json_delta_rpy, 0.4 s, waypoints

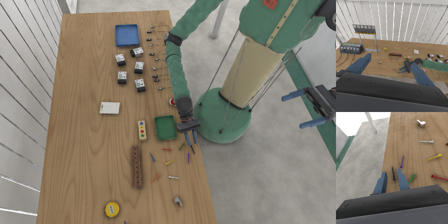R 732 47 46, 38 67 -64, 87 -49 1, 28. L 595 291 494, 75 -56 -35, -64 -74 -18, 110. Camera 1179 168 1116, -41 -27 -87, -64 76 6

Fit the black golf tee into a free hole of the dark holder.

{"right": {"position": {"x": 6.5, "y": 12.5, "z": -31.0}, "rotation": {"roll": 0.0, "pitch": 0.0, "yaw": -0.1}}, "left": {"position": {"x": -0.2, "y": -0.2, "z": 0.2}, "rotation": {"roll": 0.0, "pitch": -0.1, "yaw": 0.0}}}
